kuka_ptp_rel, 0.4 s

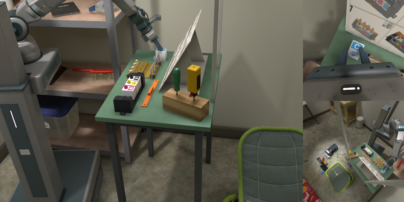R joints 73 57 15 87 -64 15 63, 355 -622 77, 16 -47 -87, -95 -32 0, 35. Torso joints 591. Base. Camera -1382 -698 856, 84 7 -54, 4 -100 -6

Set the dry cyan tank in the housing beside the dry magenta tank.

PTP_REL {A1 -0.04, A2 0.01, A3 -0.05, A4 0.03, A5 -0.09, A6 0.04, A7 -0.19}
GRIP(10.6)
